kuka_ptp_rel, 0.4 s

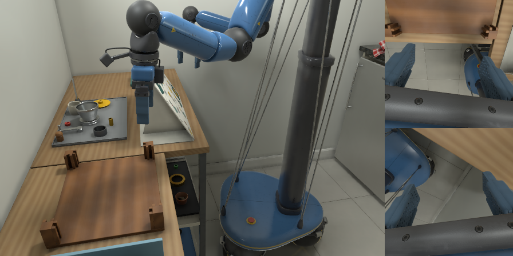R joints -8 -3 111 0 -104 130, 422 -167 982, 6 1 -100, 85 -53 4, 94. L joints 46 27 90 1 -112 142, 442 577 1087, 7 4 -100, 13 -99 -3, 94. Torso joints 845. Base. Camera 244 1248 1420, 10 -87 -49, -99 -11 -2

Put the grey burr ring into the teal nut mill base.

R: PTP_REL {A1 0.08, A2 0.06, A3 -0.15, A4 0.03, A5 0.06, A6 -0.07}
L: PTP_REL {A1 -1.96, A2 -0.54, A3 0.98, A4 0.74, A5 0.24, A6 0.79}
